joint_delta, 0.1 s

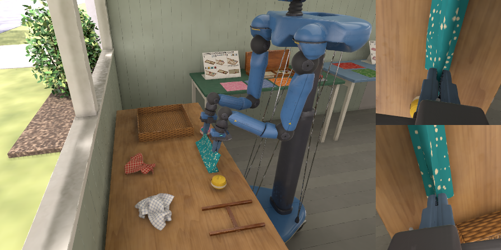R joints -15 -4 116 -3 -101 -74, 436 -131 120, 20 0 -98, 98 -2 20, 2. L joints -23 0 112 -5 -101 -70, 441 83 120, 20 0 -98, -98 2 -20, 7. Torso joints 754. Base. Camera 843 1220 929, -19 -86 -48, -97 22 -2

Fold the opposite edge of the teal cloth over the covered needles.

R489459520495540512503 L488462521495534513499 B500500500
